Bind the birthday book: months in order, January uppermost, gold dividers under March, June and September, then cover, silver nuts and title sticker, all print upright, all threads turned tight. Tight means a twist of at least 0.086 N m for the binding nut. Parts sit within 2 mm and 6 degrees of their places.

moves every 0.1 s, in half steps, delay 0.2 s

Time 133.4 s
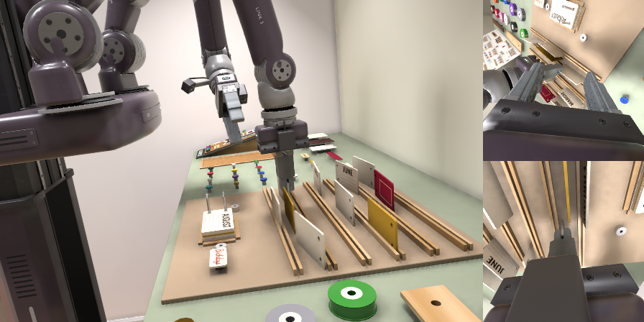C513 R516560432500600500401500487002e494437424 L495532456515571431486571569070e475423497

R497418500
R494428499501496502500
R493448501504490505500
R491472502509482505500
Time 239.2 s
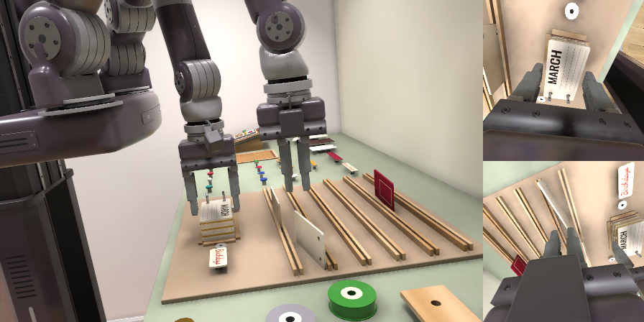C513 R517546389500600500400500509014e489425394 L483560413499600500400499493065e464441441

hold
hold
L497484502
L498468504500502500500
L499452508497504502500
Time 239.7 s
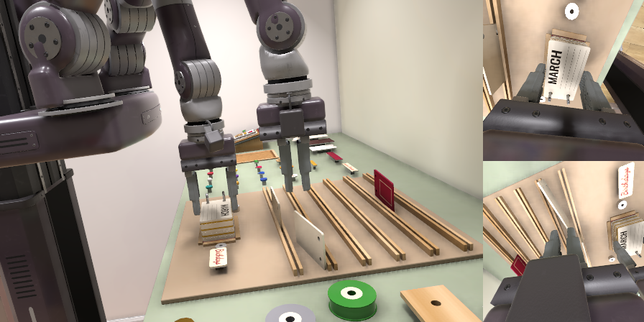C513 R517546388500600500400500509014e489425394 L483559413499600500400499493057e464441441

L498442517492506506513
R497498505 L500452528485512510500
R494498512500496500500 L500468538479518512500
R485502532500490500500 L504474543473520511500
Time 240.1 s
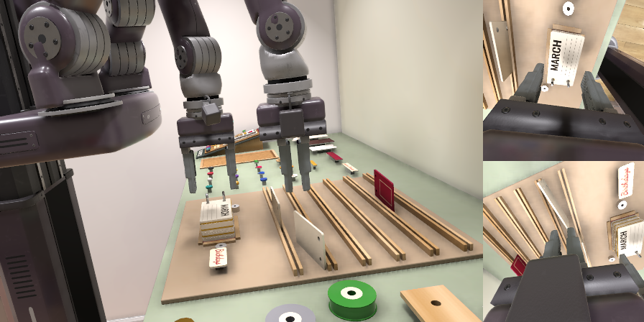C513 R517546389500600500400500509014e489425394 L483549415496600495400496497071e463433446

R474508551499484498500 L505476545471520508500
R469514558499482498500 L503478546468520505500
R471518551500484500500 L502478544467520501500
R481516531500490500500 L505478542467518493500e525482551
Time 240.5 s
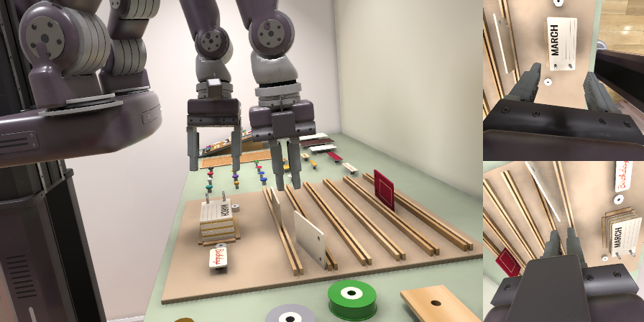C513 R513548396500600500400500500014e489424398 L484543425487596476401490513070e468426457

R491510515 L507478538467516491500e527486550
R497504505 L509478537469516486500
L508480539469514481500
L508478539470512478500
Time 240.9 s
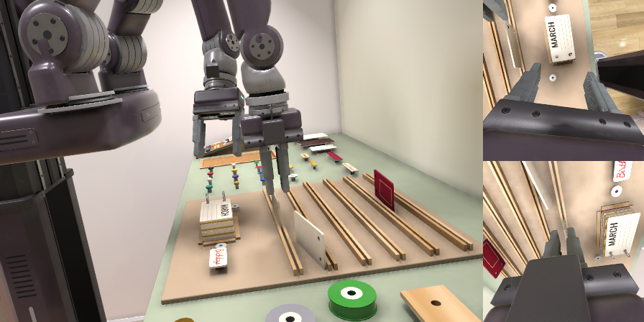C513 R510551402500600500400500494014e491426403 L485539434487588454404500527070e473422469

L507478538470510475500
L507480535474508474500
L508484532480506475500
L505488522488504482500
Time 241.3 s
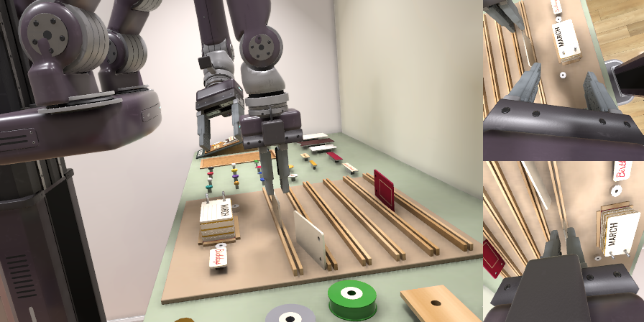C513 R510551402500600500400500494014e491426403 L487534442498577436408523532070e477421481

L503492510494502489500
hold
hold
hold
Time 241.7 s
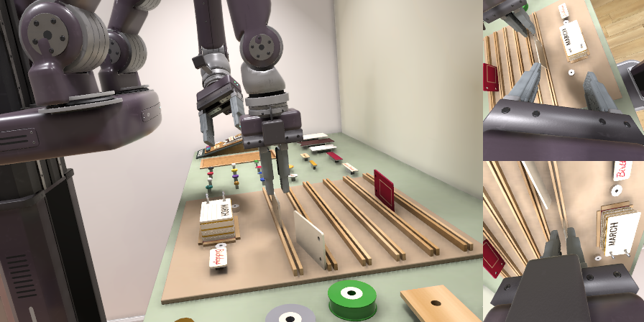C513 R510551402500600500400500494014e491426403 L488532446505571430412537531070e479422488

hold
R497504510500498500500
R497514518
R497524518
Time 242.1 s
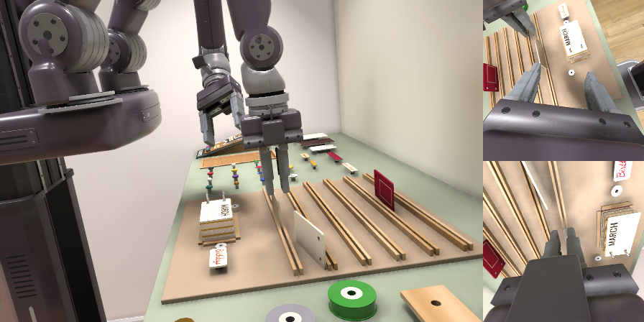C513 R510551402500600500400500494014e491426403 L488532446505571430412537531070e479422488

R497532510
R498532504
R497526502
R497514500
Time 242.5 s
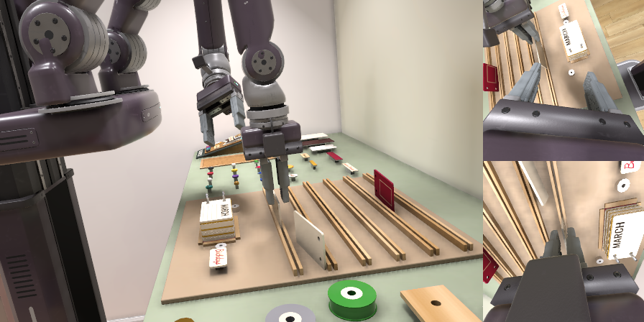C513 R510557405500600500400500494014e494431405 L488532446505571430412537531070e479422488

R498504501
R498500501
hold
hold
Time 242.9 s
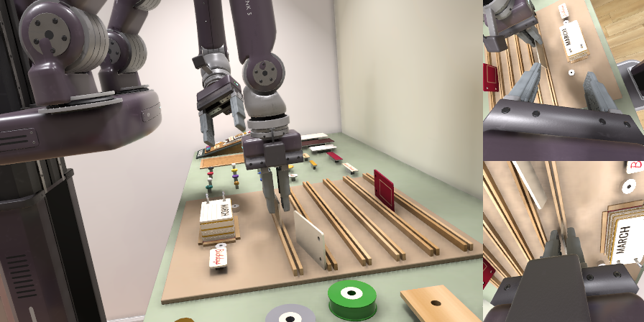C513 R509560405500600500400500493014e496434405 L488532446505571430412537531070e479422488

R498498501500500500486
hold
hold
hold
hold
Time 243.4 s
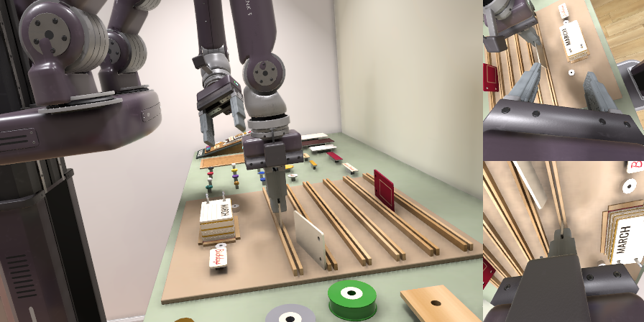C513 R510560405500600500400500493002e496434405 L488532446505571430412537531070e479422488

hold
R497482500 L497498502499504496500
R497462500 L497498502498510491500
R498436501 L497500500500516484500
R498420501501500502500 L497500500501522479500
R495428504504496502500 L496498501500524474500
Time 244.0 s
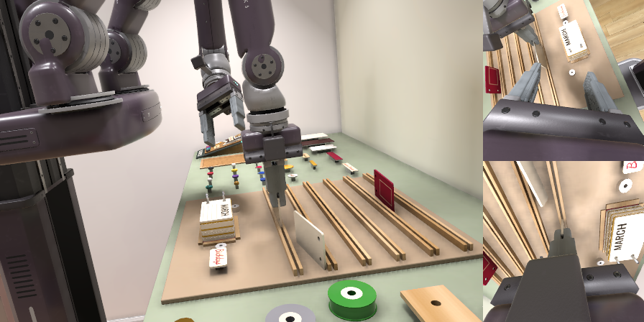C513 R510557405500600500400500493002e494431405 L488532446504571429415540534070e479422489

R493450508506490501500 L498498501502526473500
R496472514508480501500 L500498500502526473500
R494490518512474503500 L498500501502526473500
R492498522517470502500 L498500501502526473500
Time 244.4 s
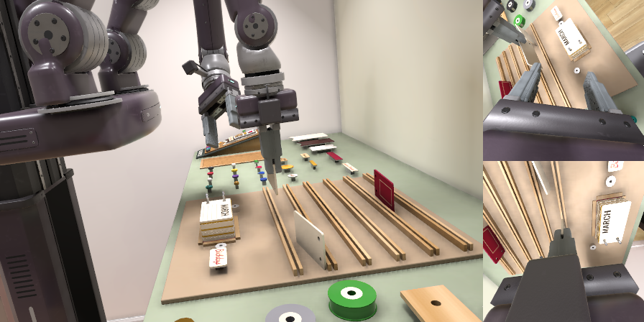C513 R509542406500600502401500490002e484419405 L488532446505571429431553549070e478422489

R491498525519466498500 L497498500502526473500
R489498524518466496500 L497498500502526473500
R489496524518466496500 L497500500502526473500
R489496524519466495500 L496500501502526473500
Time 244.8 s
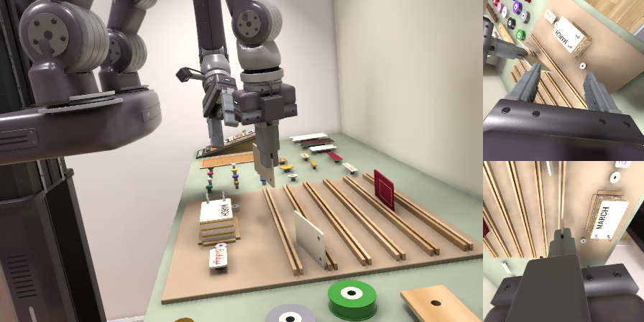C513 R508541411498599513405502468002e483419404 L488532446505571429455565561070e478422489

R491498525518466493500 L498498501500526474500
R490498523518468493500 L498498501501522479500
R490496523518468491500 L498498501501518482500
R490496523520468489500 L497498500501510489500
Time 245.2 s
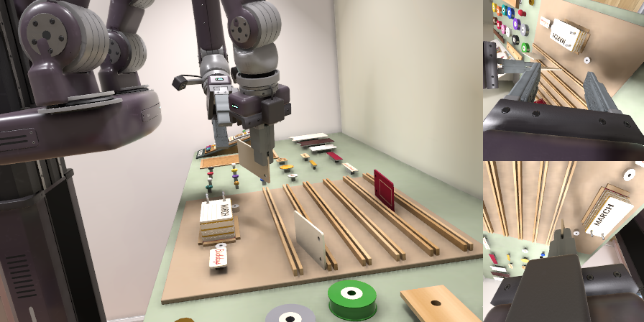C513 R506541416496597526417511446002e481421403 L488532446505570429482570569070e477423489

R490496523518468488500 L497500500499504496500
R491496525518468488500
R490496526519470485500 L498498501500500500500
R490496523519470485500
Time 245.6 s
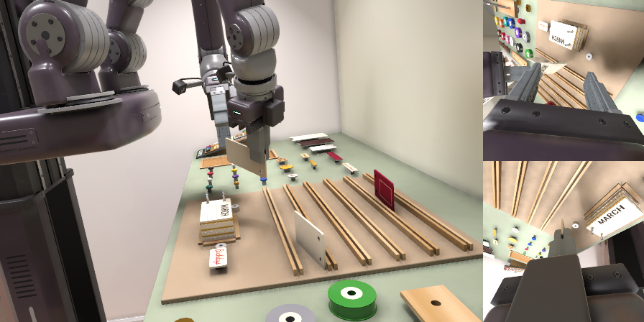C513 R504540421495592538434526430002e480423401 L488532446505570429495571570070e477423489

R489496522518470483500
R490496523518472483500
R491496525519472482500
R490496523519472479500 L499502498
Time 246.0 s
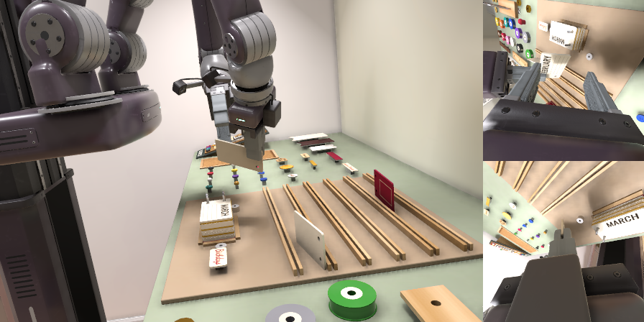C513 R502540427495586551458545421002e479426400 L488532446505570429495571570070e477423489

R490494523519474479500 L499506496
R490494523518474481500 L498508491
R490496523517474479500 L497512487
R491496520515480480500 L499514486
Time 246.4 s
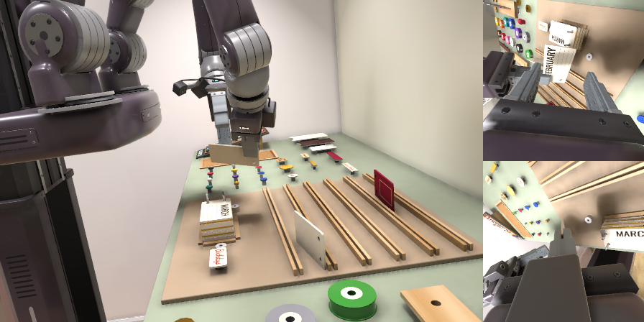C513 R500539432495578563482561423002e479429399 L488533445505570429495571570070e477424488

R492496516513484484500e503510495 L499512486
R495496509510488490500e509506495 L498506491
R495498504505494493500 L498504497
R497498502
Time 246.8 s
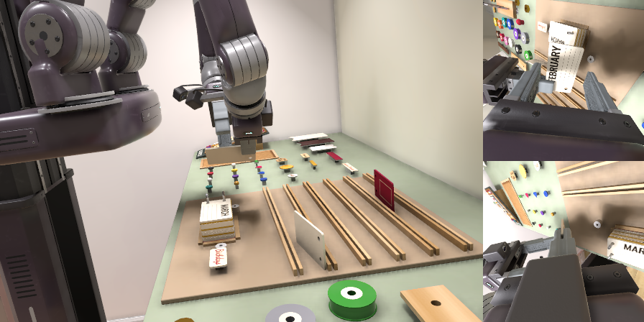C513 R499538436495572569501570428002e479431399 L488536442505570429495571570070e479426485

R497498502
hold
hold
L505504496
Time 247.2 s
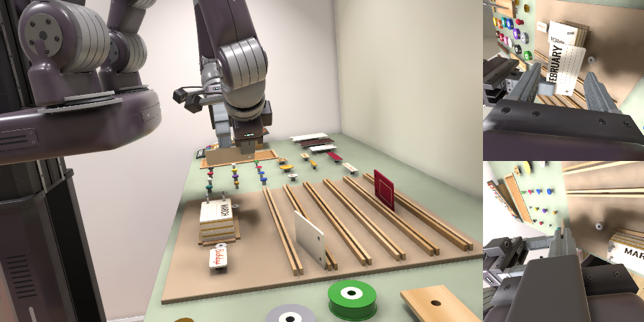C513 R499538436496570571505571430002e480432398 L488537442505570429495571570070e479427485

L508508491503500500500
L507512487
L503514485
L500512487
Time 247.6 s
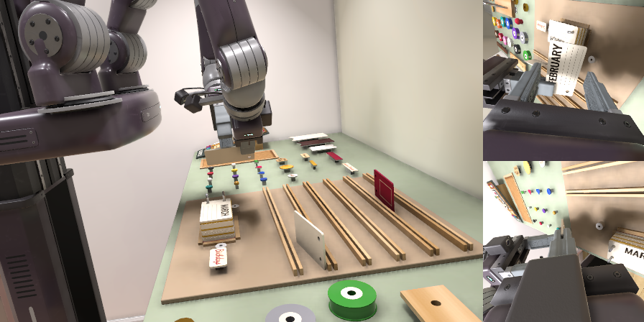C513 R499538436496570571504571430002e480432398 L490538440505571430495570571070e480429483

L499506493
hold
hold
L498498501500500500481
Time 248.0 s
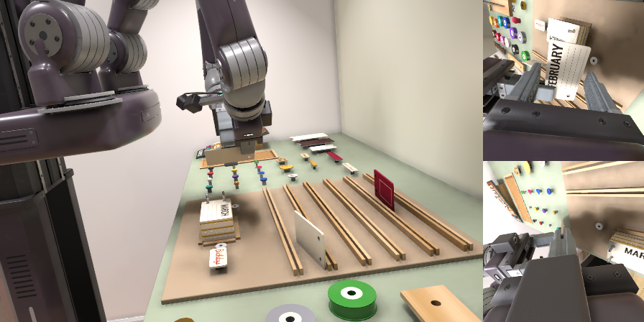C513 R499538436496570571504571430002e480432398 L490540438505571430495570571070e481430481

hold
hold
hold
hold
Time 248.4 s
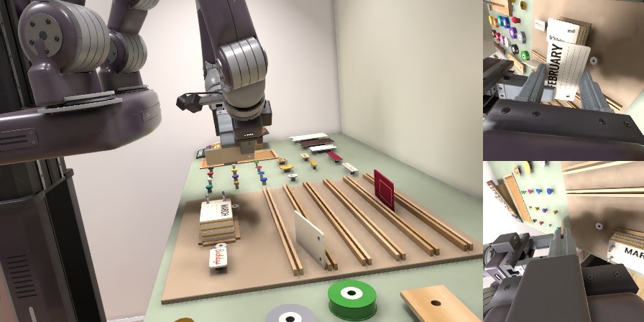C513 R499538436495570571504571430002e480432398 L490541438504571430495570571055e481430481

hold
R498500501500500500512
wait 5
R498494497
R498488491
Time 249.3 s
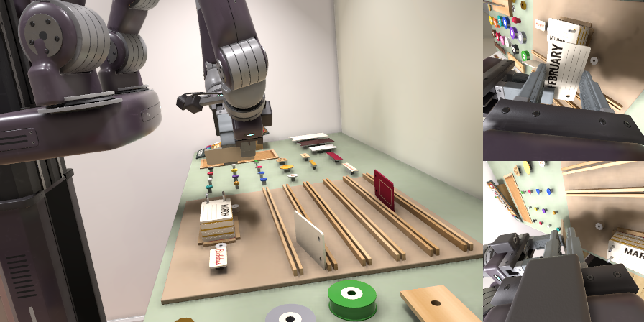C513 R499538436495570571504571430014e480432398 L490540438505571430495570571055e481430481

R499482483498502501500
R501476469497504502500
R506480459494508505500 L497500500501498502500
R511494456489514509500 L496500498503496508500
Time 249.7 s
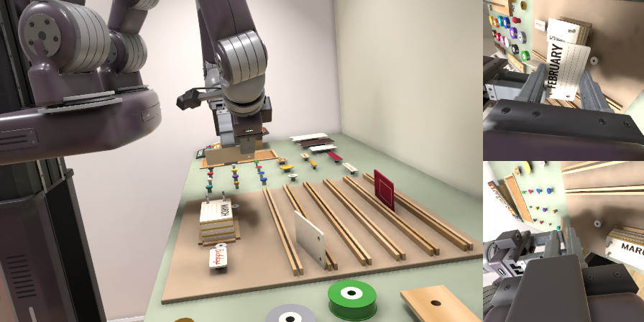C513 R499535432496571570503570429014e478429396 L490540438505571430495570571055e481430481

R515506455484520512500 L494502492507492515500
R517512454481524515500 L493504488512486521500
R517514454481526515500 L490504485513482526500
R515514455483526514500 L489504483514480527500
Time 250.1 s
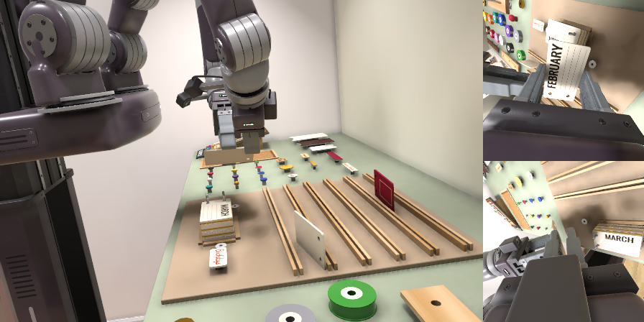C513 R502535423498577564489564424014e477427393 L490541436502574433485566573055e480430479

R514512456483526514500 L490504485516478526500
R514512456483526514500 L492504483517478525500
R515514455483526514500 L492504483519478523500
R517514454482526512500 L490506485519476523500
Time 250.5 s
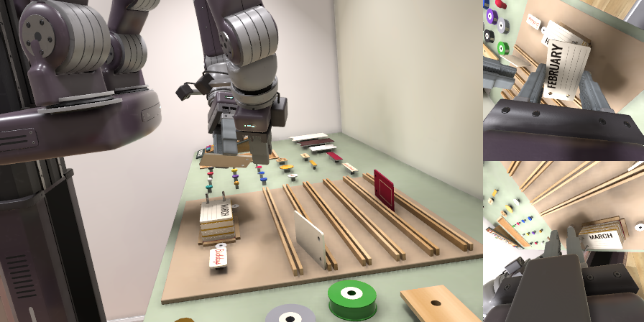C513 R506538413501584554467551421014e478426391 L488543433496581442461552576055e478428474

R514512453482526512500 L490506485519474521500
R514512453482528512500 L492504486519472518500
R514512453482530512500 L492504486519472518500
R514512453482530512500 L492504483520472515500
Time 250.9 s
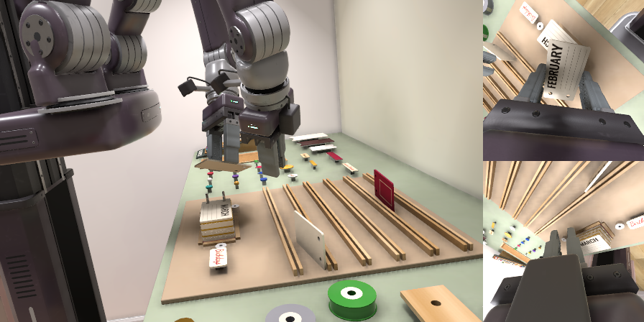C513 R510542402502591542446536424014e480426388 L487544429491588453440533573055e476427467

R515512452480530511500 L492504483520472512500
R515512452482530509500 L492504483520470512500
R515512452482530509500 L493504485520468512500
R515512452481530508500 L493504485520468509500
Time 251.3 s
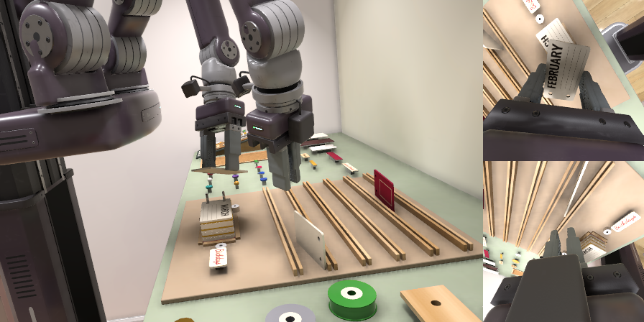C513 R514545391502596528427520435014e483427386 L485545425490593465423514562055e473426461

R515512452481532505500 L493504485519468505500
R514512453481532505500 L492504483519468505500
R513510452481532505500 L492504483518466503500
R514510453482530504500 L493504485518466501500
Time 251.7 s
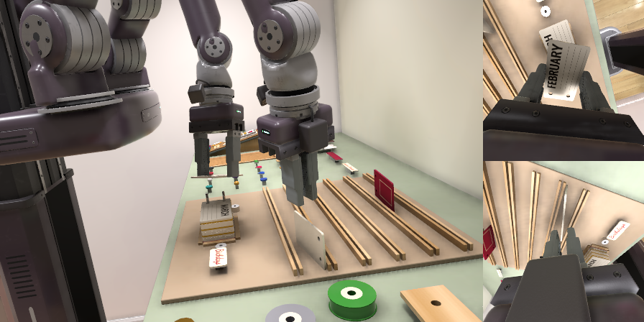C513 R518548380501599514413508452014e486429384 L484547421491597477409501542055e469427456

R512508460484526502500 L493502485520466499500
R506506472488518502500 L495504484519466498500
R503502485493512501500 L495508484516466495500
R501500494 L494512487513468494500
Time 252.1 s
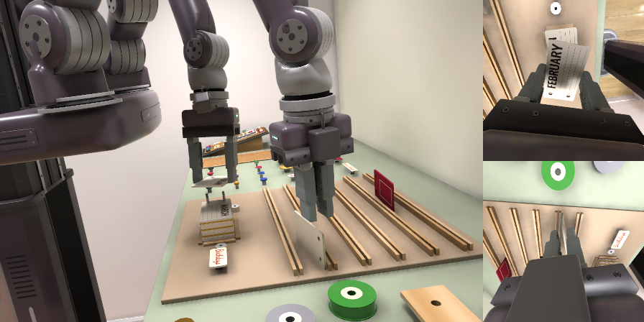C513 R521551369500600502404501472014e489432382 L483548416494599491401496515055e465430449

R498498501 L494516489511474494500
L497520492508482494500
L498516497503488498500
L497508500
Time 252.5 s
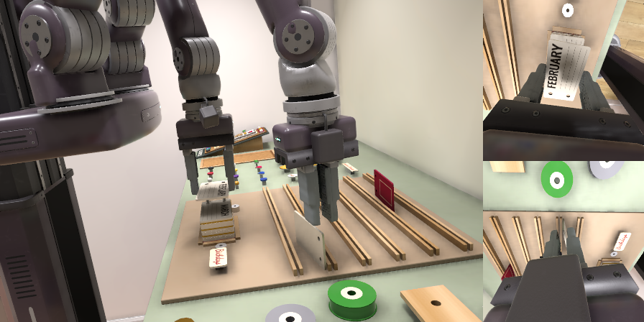C513 R521551368500600500403500474014e490433382 L483551413499600499400499497055e463434444

L498502501
hold
hold
hold
hold
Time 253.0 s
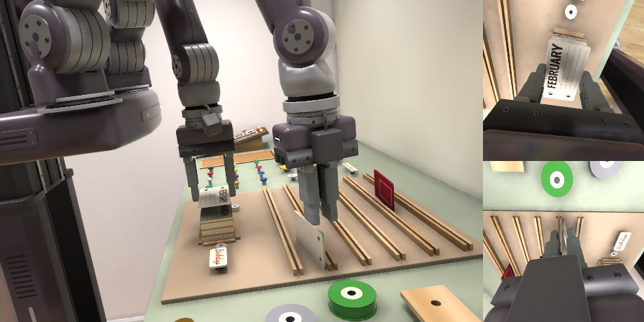C513 R521551369500600500403500474014e490433382 L483553413499600500400499493055e463436443

hold
hold
R500496503
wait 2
R497498502
R495500507 L498502501
R492506516 L497506502502500499500
R492516519497500500500 L497512502
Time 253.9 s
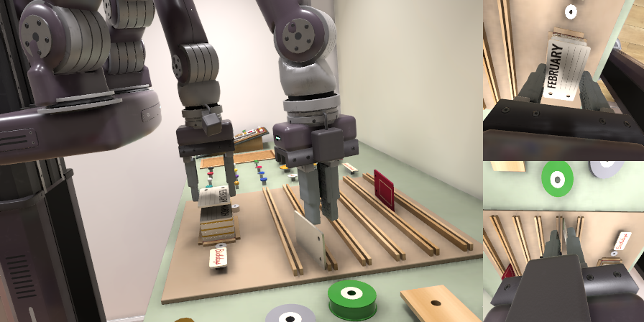C513 R522551369500600500403500474014e490432382 L483553413499600500400499493055e463436443

R494526515 L497520502
R497532510 L498522504
R498532504 L498516501
R498524501 L498508501
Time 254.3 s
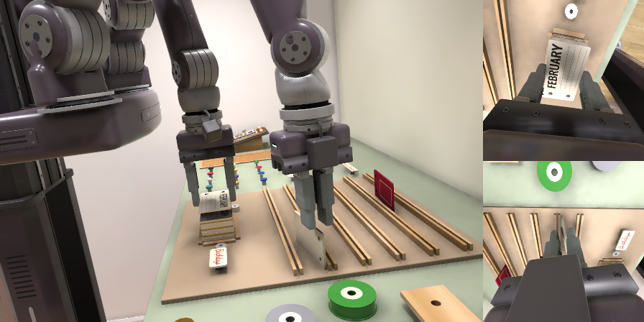C513 R520555372500600499403500474014e491435384 L483556413500600501400500493055e463438441

R498512501
R498504501
L498498501
hold
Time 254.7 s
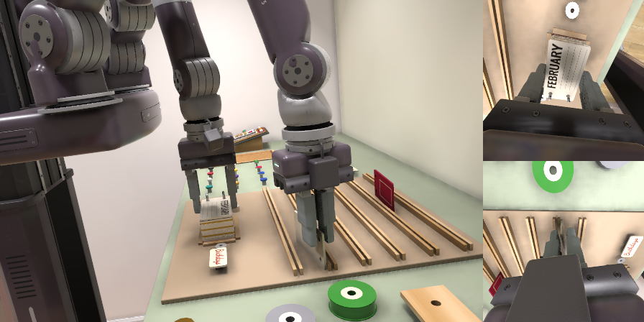C513 R520561372500600499403500474014e494439383 L483559413500600501400500493055e464440441

hold
R498498501500500500486 L498498501500500500510
hold
hold
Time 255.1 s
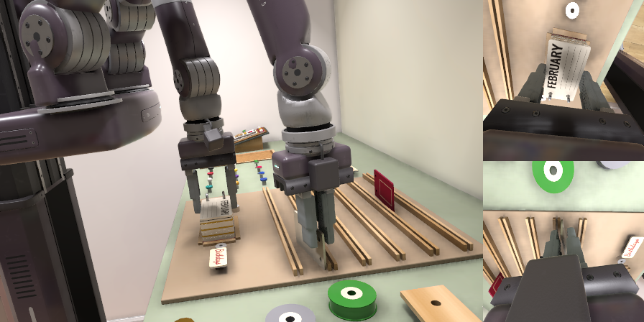C513 R520561372500600499403500474014e494439383 L483559413500600501400500493066e464440440

hold
hold
L497498502500500500492
hold
hold
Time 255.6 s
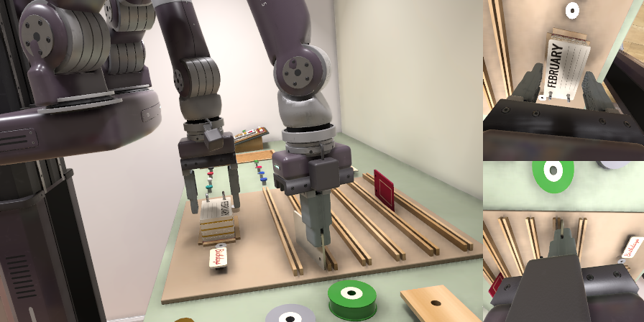C513 R520561372500600499403500474002e494439383 L483559413500600501400500493065e464440441

hold
hold
R497480502 L498484501
R497458502 L498468501498502501500
R498434501 L498454507496506501500
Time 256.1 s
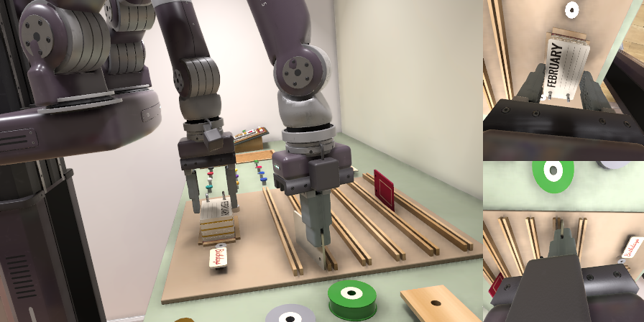C513 R520561372500600499403500474002e494439383 L483559413499600501400499493057e464440441

R497418502 L497450512495512504513
R495426509503496500500 L499462518492520506500
R494446518506490501500 L500478523488528507500
R491472530510482500500 L501486524485532507500
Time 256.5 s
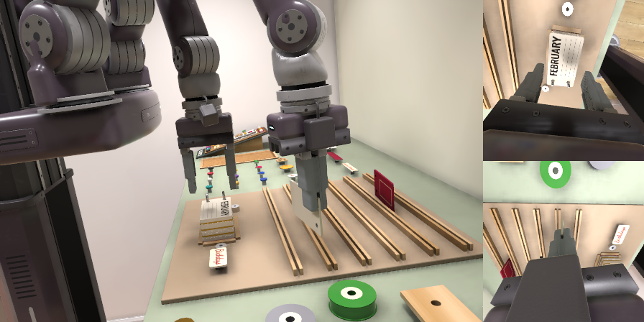C513 R520546372501600499404500474002e488429385 L483549415497600498400497500071e463433445

R488490543516474498500 L503486526484534505500
R483498552518470496500 L503486526482534504500
R481496553518468493500 L500486526481534502500
R481496556519468492500 L500488526479534499500
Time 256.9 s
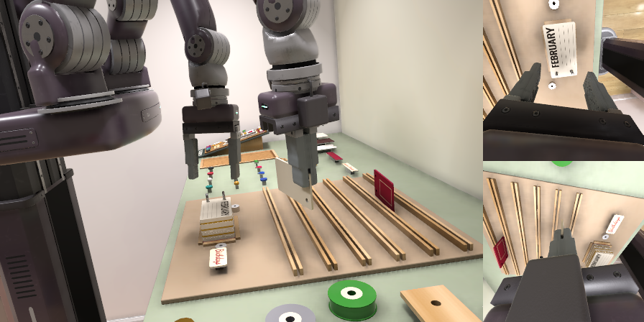C513 R518541380501600508409504459002e484424387 L483546420491599487403495524070e466428452

R481496556519468492500 L500488526479534499500
R482498555518468491500 L501486524479532496500
R481498553518468491500 L503486526479530493500
R481496553518470491500 L503488526478530492500
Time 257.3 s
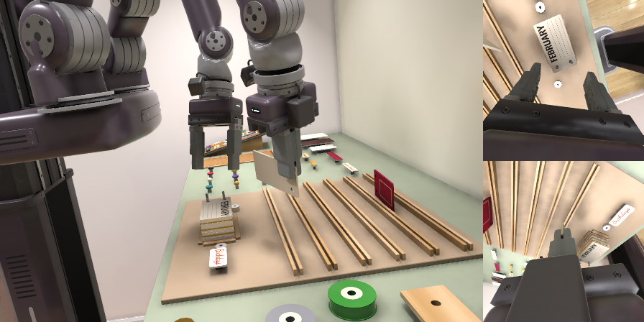C513 R514540391503597522422516440002e481423389 L484543425487596475413501548070e469425459

R481496553517470489500 L501488524477532490500
R481496553518470488500 L501486524477530487500
R481496553518470488500 L501486524478528485500
R483496552517472486500 L504488525479528483500e515494529
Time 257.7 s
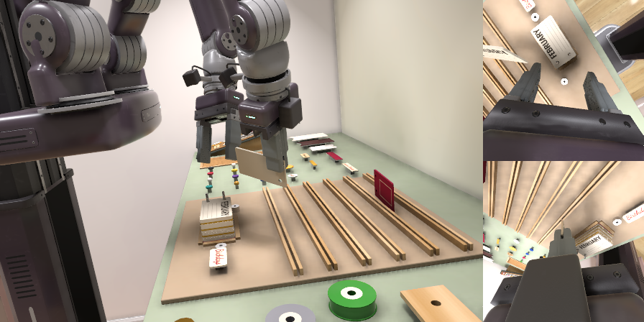C513 R510540403503593536440530426002e479423391 L485541431486591462426516566070e472423466

R481496551517472486500 L504488525481526482500e515496529
R481496551517472486500 L503486523479526481500e511498530
R481496551517474486500 L503486523480524478500e509500531
R481494551516474488500 L503488523480524475500e510498528
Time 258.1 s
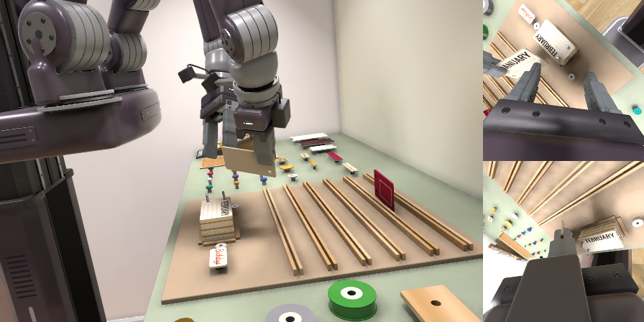C513 R506540416503587550463547420002e478426394 L486538436489585449446539575070e475422475

R480496549516474488500 L503490520482522474500e514502527
R482496548518476488500 L505494516482520474500
R484494544518476488500 L504498512483520472500
R482494545516476488500 L505500509485518471500
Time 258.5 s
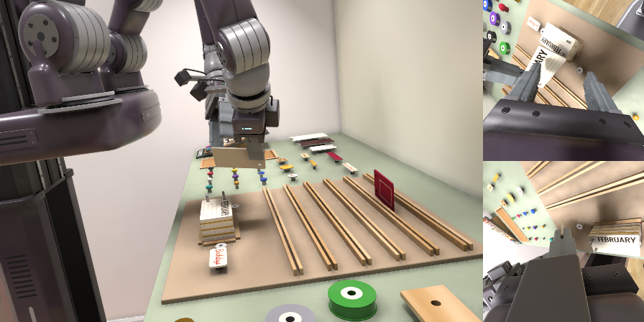C513 R503539425501581559481558421002e478428396 L487535440495579439466556575070e477421479

R482496542516478488500 L505502506486516470500
R485496535513482490500 L504502505490514475500
R489496524509490493500 L502502503493510482500
R494498512505496496500
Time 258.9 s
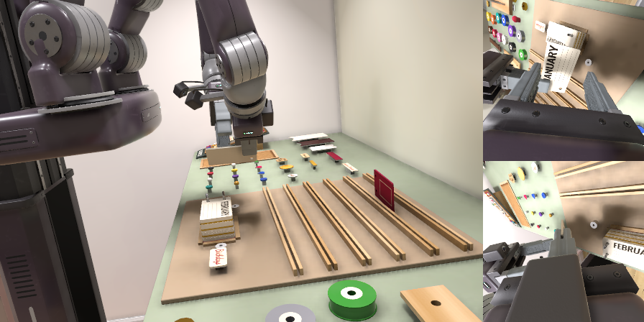C513 R499538435496572569502569428002e479431398 L488536442503572431491569571070e481426484

hold
R497498500
hold
hold
hold
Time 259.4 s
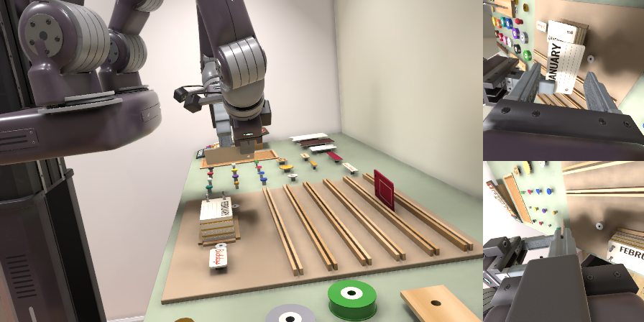C513 R499538436496571571504571429002e479432399 L489536442505571430495571571070e481426484

L501504494
L503508488
L503512485
L502514483
L500510487
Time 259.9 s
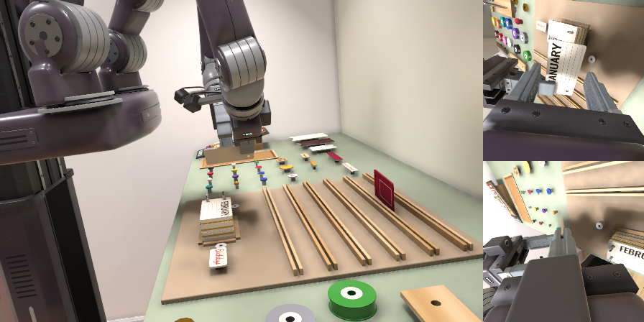C513 R499538436496571570504571429002e479432399 L489537441505571430495571571070e482427483

L499506493
hold
hold
L498498501498500501481
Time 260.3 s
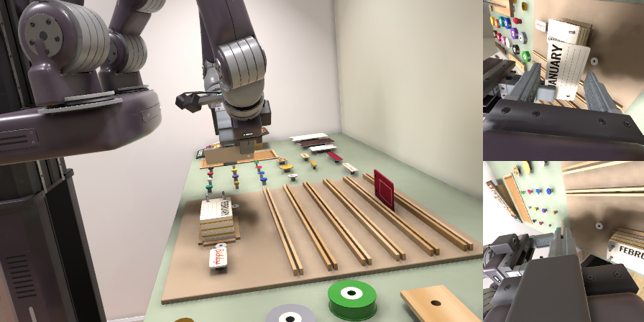C513 R499538436496571571504571429002e479432399 L490540438505571430495570571070e483430480

hold
hold
hold
hold
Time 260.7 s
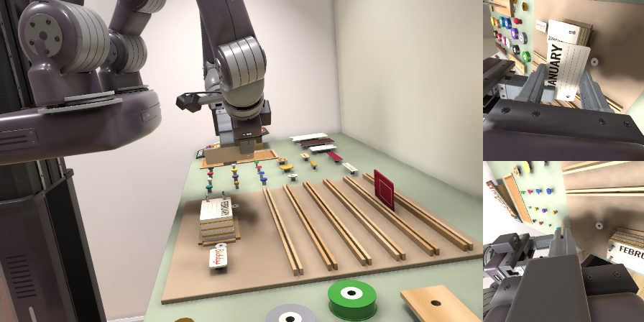C513 R499538436496571570504571429002e479432399 L490540438504571429494571570055e483430480

hold
R498498501500498500512
hold
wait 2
R499496498
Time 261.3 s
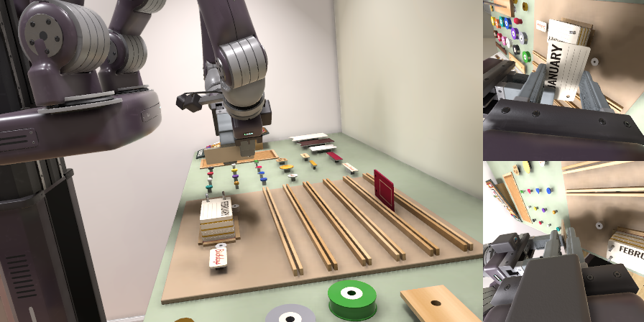C513 R499538436495571570505571429014e479432399 L490540437504571429494571570055e483430480

R498490491
R499482480499500498500
R504474469498498497500
R510480461494494492500 L497500500501498502500
